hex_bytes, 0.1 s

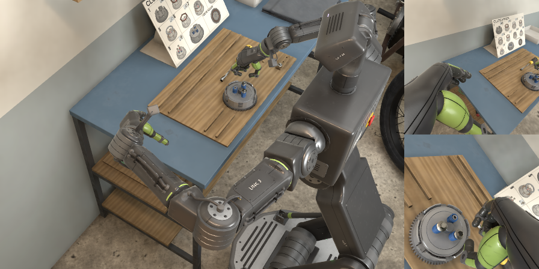R 178 1331 1358, -1 100 3, -99 -1 13, 13, tips 17 27 107, 17 67 108, 7 43 74, -10 40 66, -21 39 59. L -125 1076 889, 51 77 39, 61 1 -80, 96, tips 15 12 123, 21 -106 124, 4 -106 125, -13 -107 122, -28 -104 102. Base. Camera 1434, 1 78 63, 100 -1 0

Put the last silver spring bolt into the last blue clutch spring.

78979F7D38377D78A2EC080D8337E680D7DA7E68008008008007FF7E67FE8007F27FC8007FE800800800000800800800800800800800800800800800800800800800800800800
